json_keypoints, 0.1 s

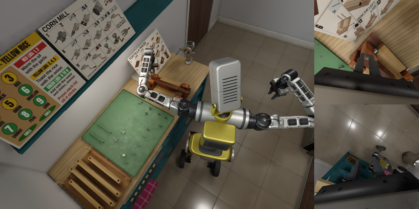R 310 -330 217, 0 1 -100, -91 -42 0, 34. L 406 539 174, 1 0 -100, 29 -96 0, 15. Base. Camera -470 167 1279, 46 20 -87, 25 -96 -9
{"right": {"points": [310.1, -331.1, 336.9, 334.6, -319.0, 217.0, 285.8, -341.5, 216.8]}, "left": {"points": [404.6, 538.1, 294.3, 410.6, 522.1, 174.2, 400.7, 555.2, 174.3]}, "base": [0.0, 0.0, 0.000]}

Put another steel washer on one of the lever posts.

{"right": {"points": [310.1, -331.2, 336.9, 334.6, -319.2, 217.0, 285.8, -341.6, 216.8]}, "left": {"points": [404.6, 538.1, 287.3, 410.5, 522.6, 167.2, 400.8, 554.7, 167.3]}}
